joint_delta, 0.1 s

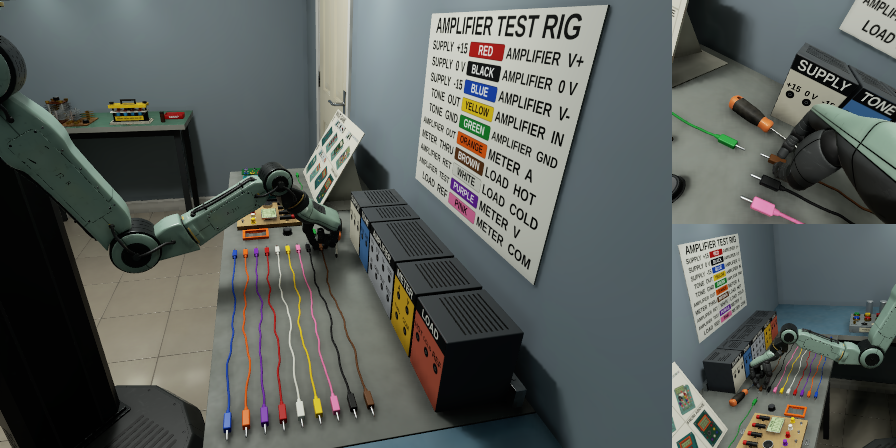R joints -55 19 96 0 -78 21, 415 528 18, -15 15 -98, 79 62 -3, 0, tips 20 43 148, 22 68 148, 8 52 83, -14 49 74. Torso joints 571. Base. Camera 944 -334 576, -44 78 -44, 87 49 1

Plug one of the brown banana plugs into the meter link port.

R497498517489485516500t500504499i500497500m500500496r500501497 B500500500
